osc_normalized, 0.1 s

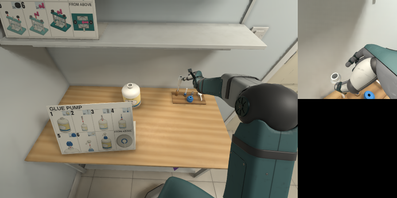R 668 373 235, 24 75 -62, 95 -30 0, 32, tips 15 14 125, 15 79 126, 6 44 74. Base. Head 34 50. Camera 4 217 779, 53 36 -77, 56 -83 0

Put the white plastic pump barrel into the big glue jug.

[0.000, 0.005, -0.002, 0.000, 0.000, 0.000, 0.34, 0.000, 0.000, 0.000, 0.000, 0.000, 0.000, 0.000, 0.000, 0.000, 0.000, 0.000, 0.000, 0.000, 0.000]
